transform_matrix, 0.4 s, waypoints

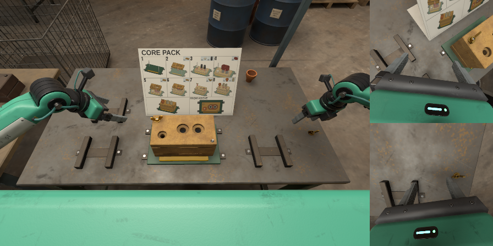R 506 -483 111, 15 3 -99, 17 -98 0, 72. L 506 263 174, 41 -40 -82, -70 -72 0, 110. Base. Head 0 57. Camera 124 -1 674, 54 0 -84, 0 -100 0
right matrix: 0.973 0.174 0.148 0.506 0.172 -0.985 0.027 -0.483 0.151 -0.001 -0.989 0.111; gripper: 0.072
left matrix: 0.589 -0.699 0.407 0.506 -0.575 -0.716 -0.397 0.263 0.569 0.000 -0.823 0.174; gripper: 0.110
base: 0.000 0.000 0.000
head: 0.000 0.995

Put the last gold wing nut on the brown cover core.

right matrix: 0.983 0.060 0.171 0.501 0.059 -0.998 0.007 -0.578 0.171 0.003 -0.985 0.059; gripper: 0.075
left matrix: 0.589 -0.698 0.407 0.506 -0.575 -0.716 -0.397 0.263 0.569 0.000 -0.823 0.174
head: 0.000 0.993
